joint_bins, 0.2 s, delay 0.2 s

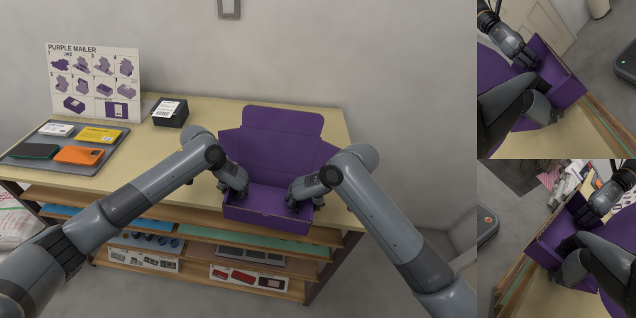R joints 24 31 -28 107 54 -86 -44, 531 -116 880, 12 -21 -97, 8 98 -20, 27, tips 17 28 123, 26 72 125, 6 72 125, -14 68 121. L joints 31 36 -35 101 67 -78 -53, 549 98 871, 15 11 -98, 8 99 12, 4, tips 17 -34 123, 24 -54 124, 6 -54 124, -13 -53 121. Torso joints 686. Base. Camera 129 14 1444, 70 11 -70, 15 -99 0

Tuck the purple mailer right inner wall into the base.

123 130 129 134 125 133 125 33 128 128 128 128 128 128 128 128 128 128 128 128 128 128 128 128 128 128 128 0 128 128 128 128 128 128 128 128 128 128 128 128 128 128 128 128
